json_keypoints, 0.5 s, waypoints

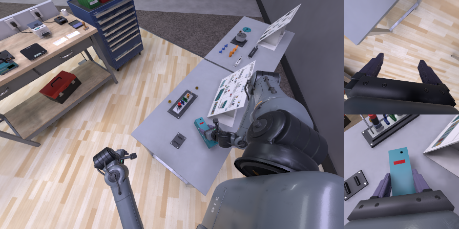R 178 -461 62, 55 -38 -74, -57 -82 0, 56. L 464 -9 147, -1 -5 -100, -56 83 -3, 94. Base. Camera 193 -55 897, 24 -40 -88, -86 -52 0
{"right": {"points": [111.4, -415.7, 151.2, 199.0, -429.8, 62.0, 156.0, -492.2, 61.9]}, "left": {"points": [465.2, -3.2, 266.8, 432.3, 38.6, 145.1, 495.9, -55.9, 148.8]}, "base": [0.0, 0.0, 0.000]}

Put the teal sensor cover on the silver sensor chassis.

{"right": {"points": [124.9, -420.2, 164.8, 208.2, -442.5, 75.1, 168.6, -495.0, 75.5]}, "left": {"points": [465.1, -3.3, 266.8, 432.2, 38.5, 145.0, 495.8, -56.1, 148.8]}, "base": [0.0, -0.3, 0.000]}
